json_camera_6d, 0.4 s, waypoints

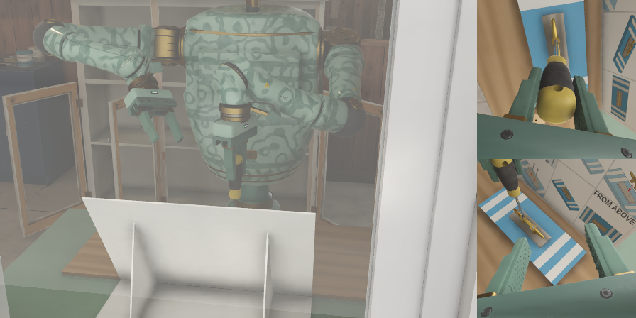R -164 -52 1296, 43 83 -37, -70 4 -72, 60. L -6 27 1247, 1 94 34, -51 29 -81, 32. Base. Camera 681, 0 -94 -34
{"right": {"position": [-0.164, -0.052, 1.296], "rotation": [0.578, -0.559, -0.594, -0.696, 0.042, -0.717], "gripper": 0.060}, "left": {"position": [-0.006, 0.027, 1.247], "rotation": [0.863, 0.166, -0.478, -0.506, 0.292, -0.812], "gripper": 0.032}, "base": [0.000, 0.000, 0.000]}

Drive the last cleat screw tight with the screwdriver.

{"right": {"position": [-0.163, -0.052, 1.296], "rotation": [0.577, -0.557, -0.597, -0.698, 0.043, -0.714], "gripper": 0.060}, "left": {"position": [-0.006, 0.026, 1.246], "rotation": [0.928, -0.123, 0.352, 0.373, 0.313, -0.873], "gripper": 0.023}, "base": [0.000, 0.001, 0.000]}
